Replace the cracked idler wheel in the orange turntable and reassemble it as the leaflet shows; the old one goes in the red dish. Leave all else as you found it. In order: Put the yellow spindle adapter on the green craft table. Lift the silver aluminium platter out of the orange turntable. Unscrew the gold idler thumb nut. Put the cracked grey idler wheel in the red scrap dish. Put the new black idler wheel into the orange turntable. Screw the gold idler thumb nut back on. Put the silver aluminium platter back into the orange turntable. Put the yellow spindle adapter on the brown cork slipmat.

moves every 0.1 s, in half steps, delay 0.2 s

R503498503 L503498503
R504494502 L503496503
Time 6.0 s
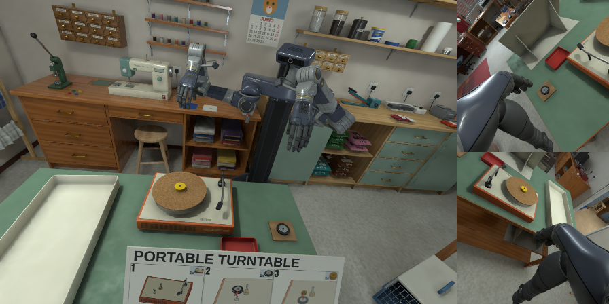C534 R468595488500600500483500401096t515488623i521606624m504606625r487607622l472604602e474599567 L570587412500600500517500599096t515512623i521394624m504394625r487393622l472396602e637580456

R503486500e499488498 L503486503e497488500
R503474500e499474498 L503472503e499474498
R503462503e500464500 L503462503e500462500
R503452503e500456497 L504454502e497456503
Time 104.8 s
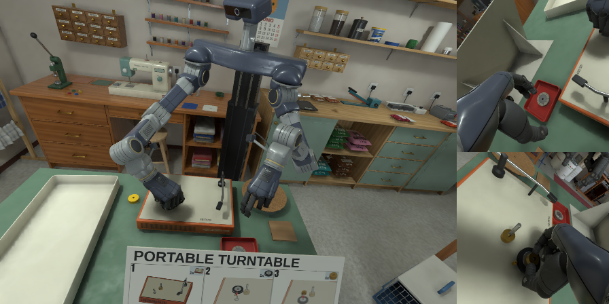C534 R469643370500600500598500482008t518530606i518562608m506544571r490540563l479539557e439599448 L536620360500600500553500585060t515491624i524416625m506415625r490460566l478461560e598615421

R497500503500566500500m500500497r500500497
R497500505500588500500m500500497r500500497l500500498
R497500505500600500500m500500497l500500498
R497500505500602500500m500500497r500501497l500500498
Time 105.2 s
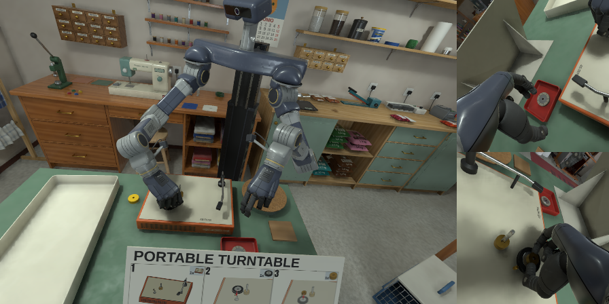C534 R468642370500600500581500441007t517531606i519562608m506544567r490540560l479540554e434608458 L536620360500600500553500585060t515491624i524416625m506415625r490460566l478461560e598615422

R500500506500600500500
R500500506500600500500i501488494m500501498l500501498
R500500506500604500500
R500500506498610501500m500501498r499501499e540508479
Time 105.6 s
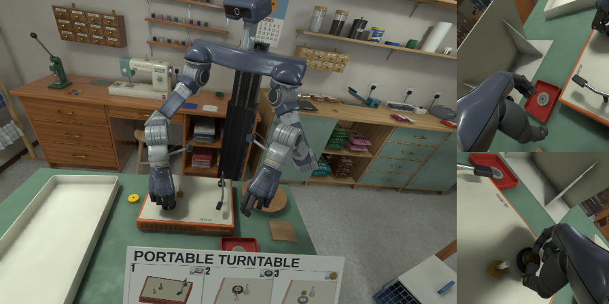C534 R468642371500600500518500402007t517531606i519562608m506544564r491541557l479540552e437617465 L536620360500600500553500585060t515491624i524416625m506415625r490460566l478461560e598615422

R500500506498612501500
R501500504500610500500r499501499l500501499
R501498504501606502500
R501498504501600502500t501508496i501491495r500501500l500501500
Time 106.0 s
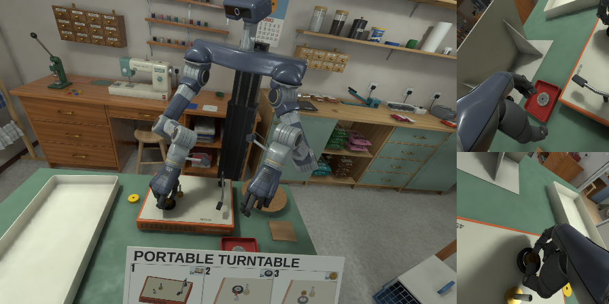C534 R468643372501600500441500420008t518531606i518562608m506545563r490542556l479541551e447617459 L536620360500600500553500585060t515491624i524416625m506415625r490460566l478461560e598615421

R501498504501574502500t500503498i500496498l500500501e547466454
R500498503500542500500t500499500i500501500r500500501l500499501
R500498503500508500500t500498500i500502500r500499500
R497498503500478500500t500496501i500503500
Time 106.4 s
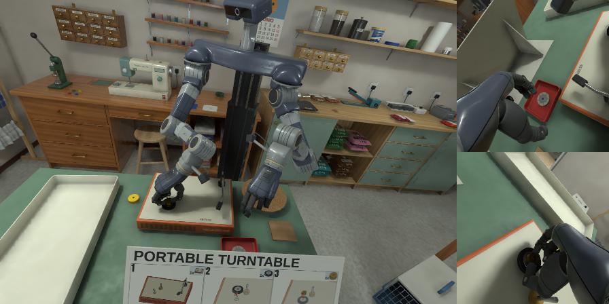C534 R468643372500600500407500462008t517531606i518563608m506545562r490542556l478541551e457612449 L536620360500600500553500585060t515491624i524416625m506415625r490460566l478461560e598616421

R497498503501444502500t500496501i500503500
R498500501501418502500t500497500
R498500501500400500500t500499499i500502499m500499503r500499502l501500502e438526554
R498500501500392500500m500499506r500499504l501500503
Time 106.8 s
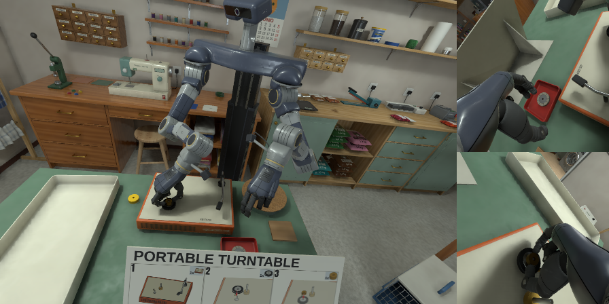C534 R468643372499600500427500432015t517526607i518566609m506545562r490541556l478541552e450616455 L536620360500600500553500585060t515491624i524416625m506415625r490460566l478461560e598615421

R498498501500390500500m500500507l501499503
R500498500500390500500t500501500m500500506r500500506l501497503
R499498498499392498500m500500506r500500505l501498503
R499498498500394497500
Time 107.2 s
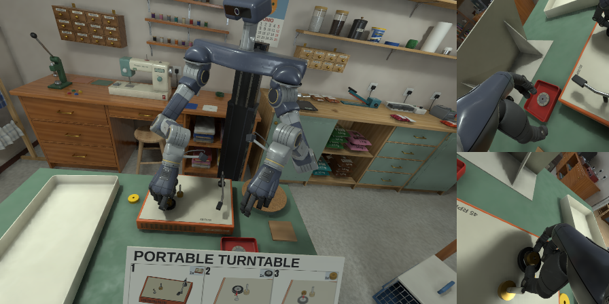C534 R468643371499600501500501400015t518526606i518567608m506544569r490540561l479539555e439618465 L536620360500600500553500585060t515491624i524416625m506415625r490460566l478461560e598615422

R500498500502394499500r500500502l500500502
R500498500499394498500m500500501r500500502
R503498500500396497500l500500501
R503498500502400499500t500501500i500499500l500501502
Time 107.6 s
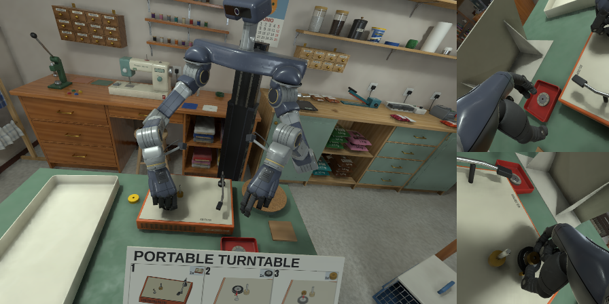C534 R468643371498600500571501430014t518527606i518567608m506544574r490540565l479538558e434610460 L536620360500600500553500585060t515491624i524416625m506415625r490460566l478461560e598615422

R504496502499422498500t500505500i500495500
R504496502499452498500i499500500
R500498503500486500500
R500498503500516500500t500500499i500498499
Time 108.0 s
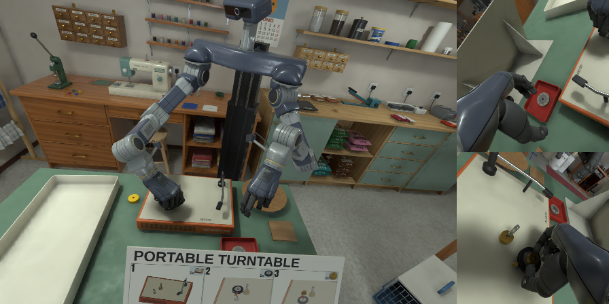C534 R469643370500600500598500480010t518530607i518565608m506544574r490540566l478539560e438599448 L536620360500600500553500585060t515491624i524416625m506415625r490460566l478461560e598615422

R498500504500548500500t500504497i501492497m500500498r500500497l501500498e473534536
R498500504500578500500t501508496i502489496m500500497l501500497
R498500504500596500500t501509496i502490496m500500497r500500497
R498498504499602498500t501510496m500500497r500500497l501500497e506566556
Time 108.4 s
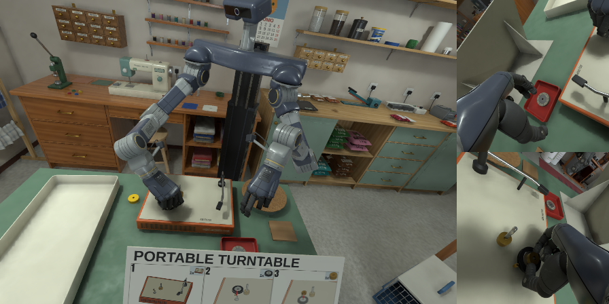C534 R468643371499600500586501450008t517531606i518563606m506544572r490540564l479539558e434605456 L536620360500600500553500585060t515491624i524416625m506415625r490460566l478461560e598615422

R498498504499606498500i501491496m500500497r500500497
R498498504500606500500t502510496i502490496m500500497l500500498
R498498504498606501500i502490496m500500497r500500497l500500498
R501498504498610501500
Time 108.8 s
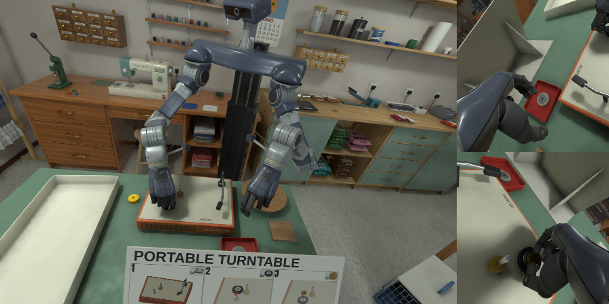C534 R468643371500600501526501403007t517531606i518563607m506544568r490540561l479539555e437617465 L536620360500600500553500585060t515491624i524416625m506415625r490460566l478461560e598615421

R501498504500612500500m500500497r500501497l500501498
R501498504500610500500
R501498504501608502500i501490495m500500497l500501498
R500498503501604502500m500501498r499501498
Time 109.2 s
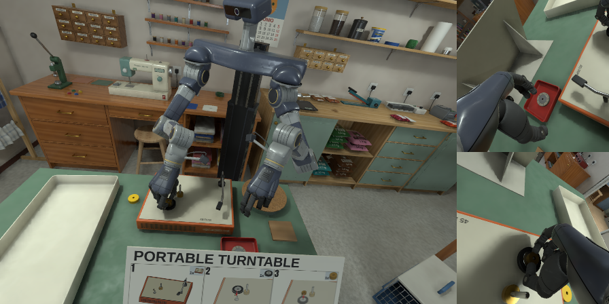C534 R468643372501600500447500415007t517531606i519563608m506544565r490541558l479540553e447619460 L536620360500600500553500585060t515491624i524416625m506415625r490460566l478461560e598615421

R500498503500584503500t501505498i500495498m500500499r500500499e552462447
R500498503500556503500t500501500i501500500m500500501r500500501l500500501
R500498503501530502500t500499500i500502500
Rt500497500i500503500r500500501
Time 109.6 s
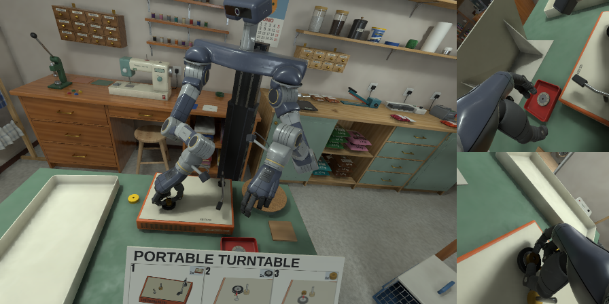C534 R468643372500600499408499461008t517531606i518563608m506544564r490541557l478540552e458613450 L536620360500600500553500585060t515491624i524416625m506415625r490460566l478461560e598615421

Rt500497500i500503500m500500501
Rt500497500
Rm500500502r500500501l500499501
R500498503500494500500i499501500m500499505r500499504l500500502
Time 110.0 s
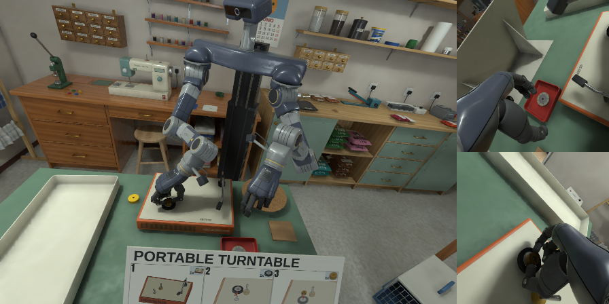C534 R468643372499600500406499465013t517528607i519566608m506544565r490541558l478540553e459612449 L536620360500600500553500585060t515491624i524416625m506415625r490460566l478461560e598615421

R498498501500480500500m500500506l500500502
R497500503500456500500m500500506r500499503l501498503
R497500503500428500500i499500500m500500504r500500502l501498503
R496498501500406500500m500500503r500500502l501499503
